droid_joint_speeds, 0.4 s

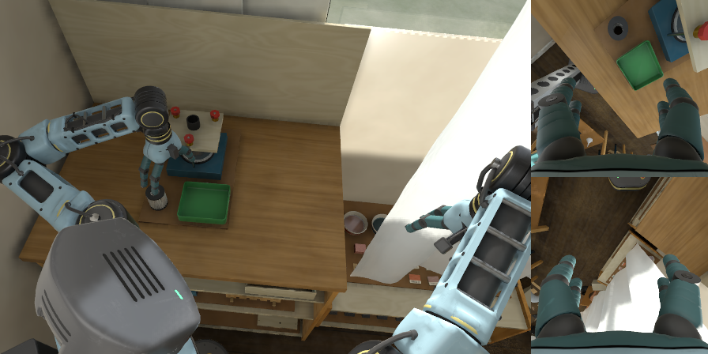R joints 131 -1 -135 31 -34 107 114, 559 -108 475, 0 0 -100, 0 100 0, 112, tips 19 -66 131, 19 66 131, -19 66 131, -19 -66 131. L joints 96 122 -78 138 101 -104 -141, 240 426 273, 0 0 -100, 92 38 0, 112, tips 19 66 131, 19 -66 131, -19 -66 131, -19 66 131. Torso joints 785. Base. Camera 137 -150 1052, 33 46 -82, 86 -51 5

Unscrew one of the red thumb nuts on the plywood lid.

[-0.01, -0.01, 0.00, -0.02, 0.00, 0.01, 0.00, 0.00, 0.000, 0.000, 0.000, 0.000, 0.000, 0.000, 0.000, 0.000, 0.000, 0.000, 0.000, 0.000, -0.07, -0.16, -0.06, -0.30, -0.11, 0.06, -0.20, 0.18, 0.000, -0.032, 0.001, 0.000, 0.031, 0.000, 0.000, 0.031, 0.000, 0.000, -0.031, 0.001, 0.000, 0.000, 0.000, 0.000]
